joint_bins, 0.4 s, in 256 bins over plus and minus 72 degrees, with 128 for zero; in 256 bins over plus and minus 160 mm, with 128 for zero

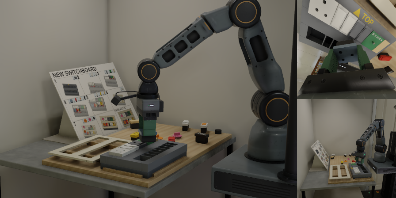R joints -34 14 115 0 51 -9, 389 222 126, 0 0 -100, 68 -73 0, 49. Torso joints 496. Base. Camera -374 1537 504, 49 -85 -18, -86 -50 1

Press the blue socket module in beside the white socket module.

111 133 121 127 130 87 105 128 128 128 128
